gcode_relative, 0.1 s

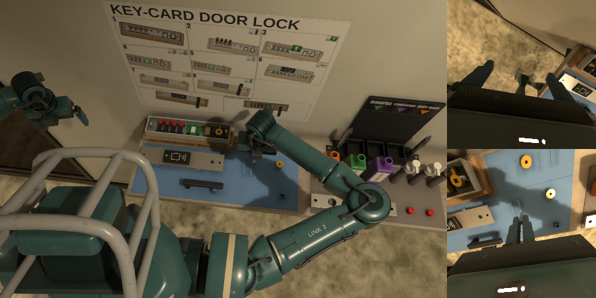R 415 -259 109, 8 -1 -100, 0 -100 1, 7. L 427 324 160, 9 2 -100, 25 -97 0, 110. Base. Camera -27 -214 1034, 44 5 -90, 12 -99 0

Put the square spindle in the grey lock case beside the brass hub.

T1 G91 G1 X16.4 Y20.7 Z1.7 A-0.1 B-0.1 C0.5 S0.0
